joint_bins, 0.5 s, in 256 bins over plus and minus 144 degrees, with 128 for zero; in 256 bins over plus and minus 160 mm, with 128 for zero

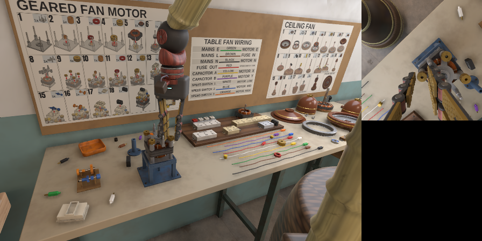R joints -48 11 35 96 0 38 63, 378 392 169, 0 0 -100, 26 97 0, 25. Torso joints 273. Camera -174 368 459, 91 -1 -41, 1 -100 4

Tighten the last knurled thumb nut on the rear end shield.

128 128 128 128 128 128 158 0 128
